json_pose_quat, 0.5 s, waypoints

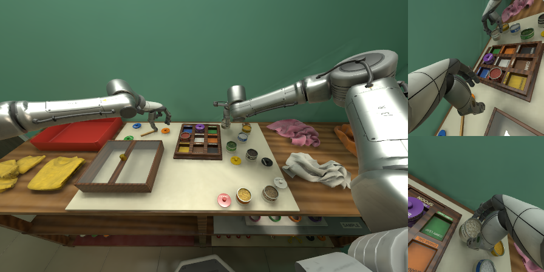R 755 -243 104, 0 1 -100, 97 -26 0, 47, tips 13 18 134, 26 81 136, 6 81 135, -11 45 63. L 700 109 158, 2 -2 -100, -68 74 -3, 50, tips 13 -18 134, 26 -84 135, 7 -84 135, -11 -43 71. Base. Camera 139 -14 566, 74 -12 -67, -16 -99 0
{"right": {"position": [0.755, -0.243, 0.104], "rotation": [0.002, -0.794, -0.608, -0.002], "gripper": 0.047, "thumb": [0.013, 0.018, 0.134], "index": [0.026, 0.081, 0.136], "middle": [0.006, 0.081, 0.135], "ring": [-0.011, 0.045, 0.063]}, "left": {"position": [0.700, 0.109, 0.158], "rotation": [0.005, -0.363, 0.932, -0.013], "gripper": 0.050, "thumb": [0.013, -0.018, 0.134], "index": [0.026, -0.084, 0.135], "middle": [0.007, -0.084, 0.135], "ring": [-0.011, -0.043, 0.071]}, "base": [0.000, 0.000, 0.000]}

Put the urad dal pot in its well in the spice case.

{"right": {"position": [0.727, -0.159, 0.126], "rotation": [0.000, -0.886, -0.463, -0.002], "gripper": 0.032, "thumb": [0.014, 0.036, 0.131], "index": [0.025, 0.072, 0.134], "middle": [0.006, 0.072, 0.133], "ring": [-0.011, 0.047, 0.060]}, "left": {"position": [0.666, 0.209, 0.174], "rotation": [0.003, -0.419, 0.908, -0.001], "thumb": [0.013, -0.019, 0.134], "middle": [0.007, -0.083, 0.135], "ring": [-0.011, -0.044, 0.072]}}
